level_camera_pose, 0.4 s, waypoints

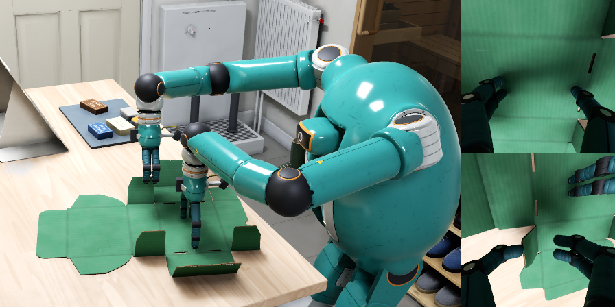R -143 836 1499, 4 97 -23, 19 -24 -95, 42, tips 0 -30 127, 12 30 131, -12 29 131. L -28 881 1368, -1 100 1, 19 1 -98, 107, tips 0 63 146, 12 -62 147, -12 -60 147. Base. Camera 900, 3 44 89, 100 -7 0
R464709625504597477519476405042t500500500i500500500m500500500 L493720592499600501519501402107t500500500i500500500m500500500 B500500500

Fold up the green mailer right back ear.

R466709612512587452516451414037t500505501 L493723592500600500519500402091t500492501i500505500m500503500
